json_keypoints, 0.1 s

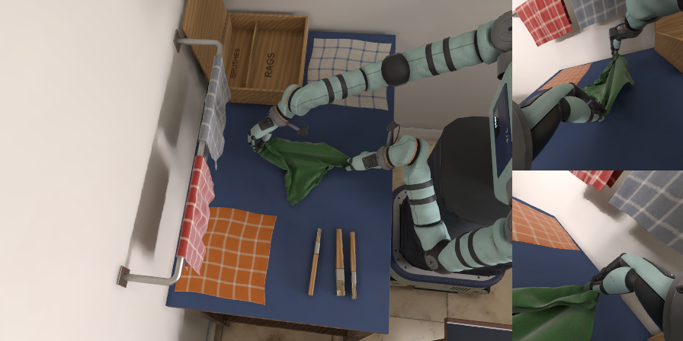R 711 -32 69, 24 27 -93, 85 40 34, 0, tips 17 33 106, 17 42 105, 4 33 103. L 425 -16 62, 31 -36 -88, -85 -52 -9, 0, tips 9 -40 104, 18 -45 106, 0 -48 109. Base. Camera 519 560 1364, 13 -37 -92, -99 -12 -9
{"right": {"points": [682.4, -64.7, 181.2, 702.8, -36.0, 66.0, 719.8, -28.0, 72.8], "thumb": [16.6, 32.5, 106.4], "index": [17.3, 41.8, 105.4], "middle": [4.3, 32.6, 102.7]}, "left": {"points": [388.1, 27.1, 167.9, 416.9, -20.9, 61.3, 433.9, -10.6, 63.2], "thumb": [9.4, -39.8, 104.2], "index": [18.4, -45.2, 106.4], "middle": [0.3, -48.2, 109.2]}, "base": [0.0, 0.0, 0.000]}

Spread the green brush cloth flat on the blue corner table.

{"right": {"points": [683.4, -64.8, 180.1, 704.4, -36.3, 64.9, 721.7, -28.1, 71.9], "thumb": [14.6, 57.5, 96.3], "index": [16.2, 27.0, 98.5], "middle": [4.4, 31.3, 101.0]}, "left": {"points": [393.5, 26.0, 166.3, 416.9, -20.6, 57.7, 434.6, -11.1, 59.4], "thumb": [15.4, -59.8, 96.2], "index": [15.9, -25.9, 97.8], "middle": [4.1, -32.5, 101.4]}, "base": [0.0, 0.1, 0.000]}
